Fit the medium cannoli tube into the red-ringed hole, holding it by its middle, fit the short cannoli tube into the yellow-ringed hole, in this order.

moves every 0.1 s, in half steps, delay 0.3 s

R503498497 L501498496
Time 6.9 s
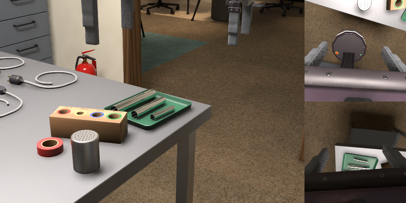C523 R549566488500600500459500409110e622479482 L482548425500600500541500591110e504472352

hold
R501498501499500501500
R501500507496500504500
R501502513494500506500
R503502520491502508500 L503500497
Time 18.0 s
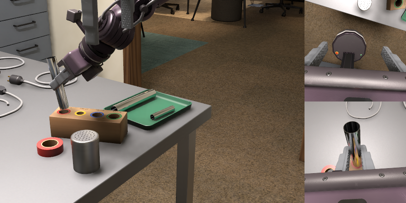C523 R442592482432567530540500591021e555509480 L481548425500600500541500591110e504472352

R500502497
R499498499
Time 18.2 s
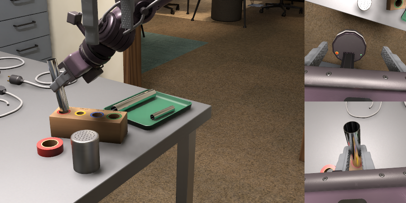C523 R442594483432567530540500591021e554509480 L482548425500600500541500591110e504472352

R497498500
R499500499501500504500
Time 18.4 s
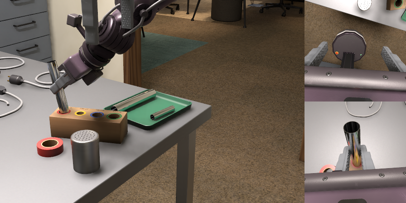C523 R442595482432567530540500591021e554510480 L481548425500600500541500591110e504472352

R504500496504500510500
R509500494506500511500
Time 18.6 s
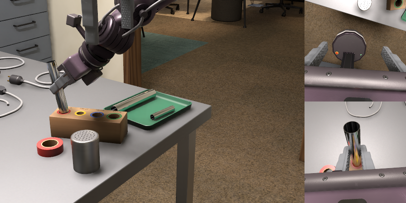C523 R442595483432567530540500591021e554510479 L481548425500600500541500591110e504472352

R509500494506500511500e507516507
R509502494506500511500e511524509
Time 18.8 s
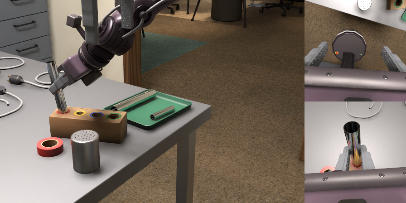C523 R442595483431565531540500591021e554511479 L482548425500600500541500591110e504472352

R509502494506500511500e510522507
R509502494506500511500
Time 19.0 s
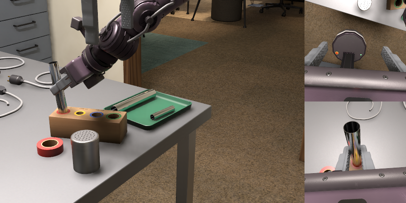C523 R442595482428561532540500591021e555511480 L481548425500600500541500591110e504472352

R509502494504500510500
R507506496503500508500
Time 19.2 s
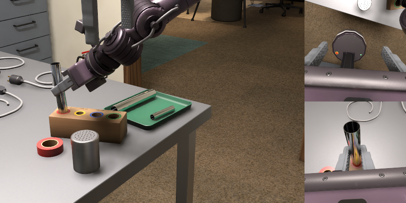C523 R443596482425557533540500591021e557513482 L481548425500600500541500591110e504472352

R506506494503500506500e501518501
R504506496503500503500e501520501
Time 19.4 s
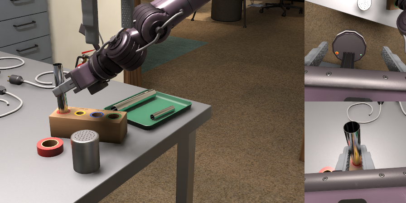C523 R444596482423554534541500591021e558515483 L482548425500600500541500591110e504471352

R504508496
R503508497
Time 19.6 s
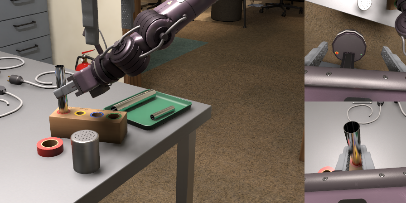C523 R444597482421551535541500591021e558515483 L482548425500600500541500591110e503472352

R503510497500500500500
R501510496
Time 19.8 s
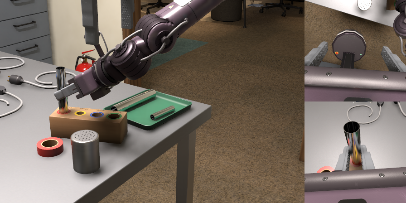C523 R444598481421550535541500591021e559518483 L481548425500600500541500591110e504472352

R501510496e497516497
R503508497
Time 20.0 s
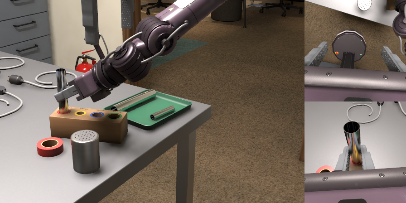C523 R444599481421550535541500591021e559518483 L481548425500600500541500591110e504472352

R503508497
R503508497
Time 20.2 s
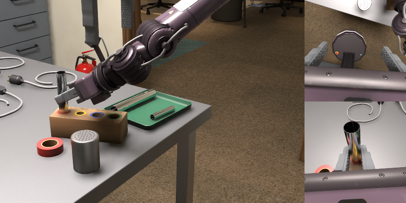C523 R444601481421549535541500591021e558519483 L481548425500600500541500591110e504472352

R501508499
R503508497
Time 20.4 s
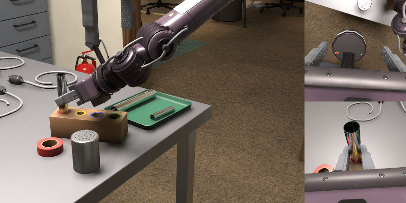C523 R445602481421549535541500591021e559521483 L481548425500600500541500591110e504472352

R503508497
R501510499
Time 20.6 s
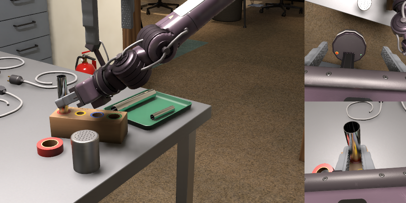C523 R445603481421550535541500591021e558521483 L482548425500600500541500591110e504472352

R501506499
hold
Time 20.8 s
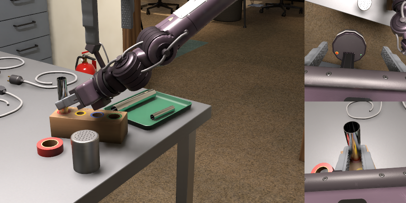C523 R445604481421550535541500591021e558522482 L481548425500600500541500591110e504472352

R501500496
hold
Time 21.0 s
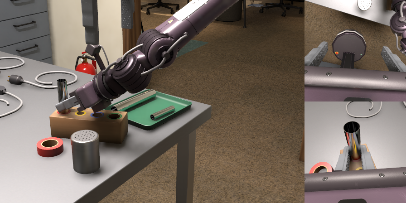C523 R444605481421550535541500591021e558523482 L482548425500600500541500591110e504472352

hold
R503500497500500500514
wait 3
R500498497
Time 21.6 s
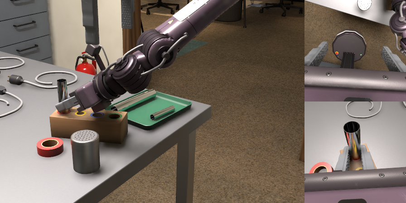C523 R445605481421549536541500591021e558523482 L482548425500600500541500591110e504472352

hold
R513490496
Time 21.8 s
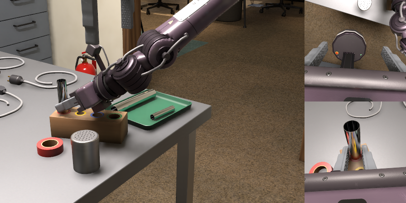C523 R445606481421549535541500591032e558523482 L481548425500600500541500591110e504472352

R534478492
R561470499493506499500
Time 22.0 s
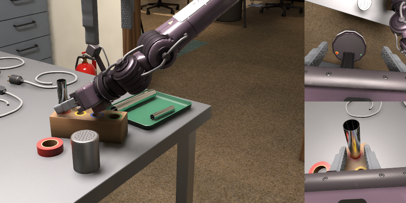C523 R445606481421550535541500591035e558523482 L481548425500600500541500591110e504472352

R583466510479516496500
R593470520465526493500e576482534
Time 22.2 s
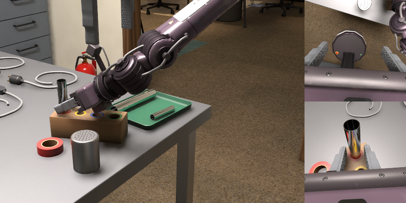C523 R445605481421550535541500591035e558522483 L481548425500600500541500591110e504472352

R589478527449538491500
R583486533441546488494
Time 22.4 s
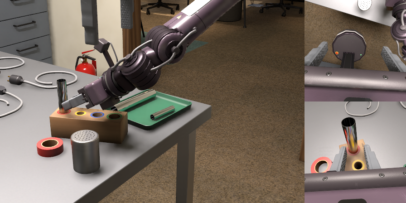C523 R452602481422551536542502591035e564520486 L481548425500600500541500591110e504472352

R579492537438546486500
R579494540438546486500
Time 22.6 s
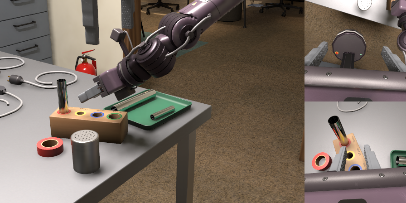C523 R462599483426557536551512585035e573518490 L482548425500600500541500591110e504472352

R582496543438548486500
R582498543438548486500
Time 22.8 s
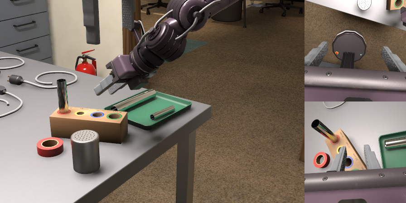C523 R471597487435568533565528571035e581517493 L482548425500600500541500591110e504472352

R579500543436548487500
R575502544436546487500
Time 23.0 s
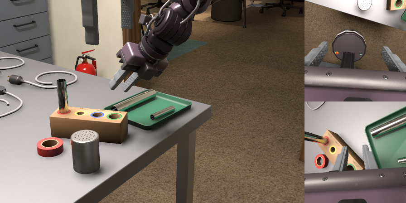C523 R480597491443578526577539551029e588517495 L481548425500600500541500591110e504472352

R572504544438546486500
R566506541438548486500e513498499
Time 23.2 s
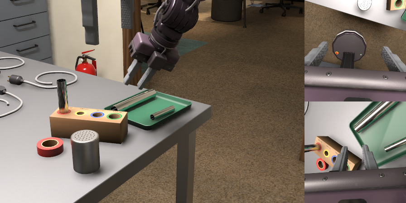C523 R489597496451586517586544526029e594517495 L481548425500600500541500591110e504472352

R561508538436548487500
R555508536438546488500
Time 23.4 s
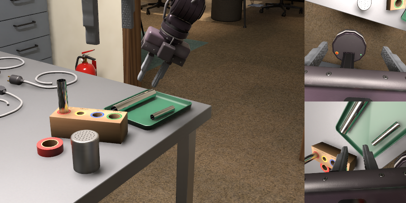C523 R497597501457590503590543500029e600517495 L482548425500600500541500591110e504472352

R548512529443542488500
R535514521453536490500
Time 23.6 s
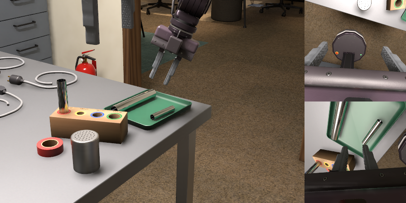C523 R504598506461592489590535474029e602517495 L482548425500600500541500591110e504472352

R525516514465526493500
R517512506479516496500
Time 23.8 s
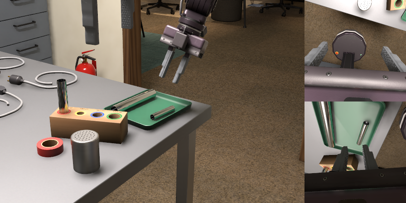C523 R511600511462589473584521451029e602518495 L481548425500600500541500591110e504472352

hold
R503500497
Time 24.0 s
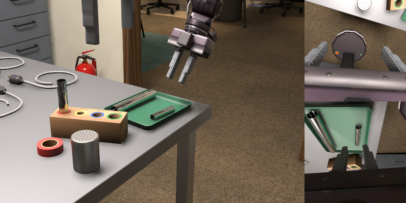C523 R515601514461584463577508436029e601519495 L482548425500600500541500591110e504472352

hold
hold
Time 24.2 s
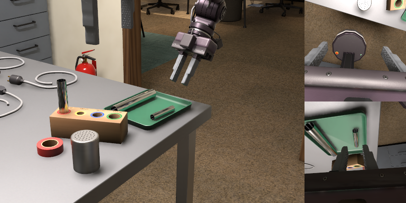C523 R516603515460581458572500431029e599521495 L481548425500600500541500591110e503472352

R493514487
R485528479
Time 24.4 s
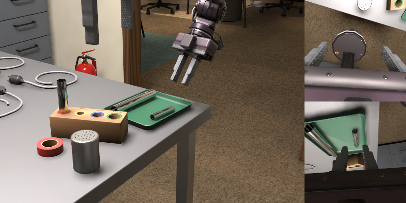C523 R517603515459581458572500431029e599521495 L481548425500600500541500591110e503472352

R478538472
R476544470
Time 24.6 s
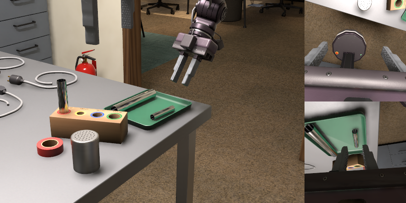C523 R517603515459581458572500431029e599521495 L482548425500600500541500591110e503472352

R480544472
R486540477
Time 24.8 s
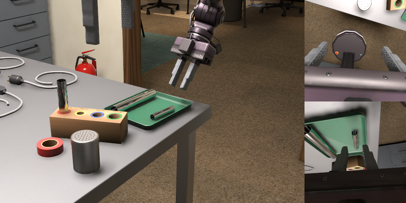C523 R515607513460581458572500431029e598522495 L482548425500600500541500591110e504472352

R490532484
R493522490
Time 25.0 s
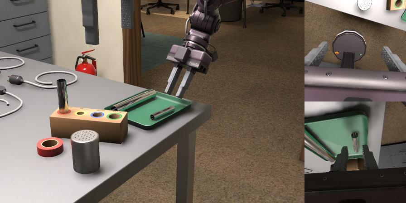C523 R512612510460581458572500431029e596524495 L481548425500600500541500591110e504472352

hold
R501500496
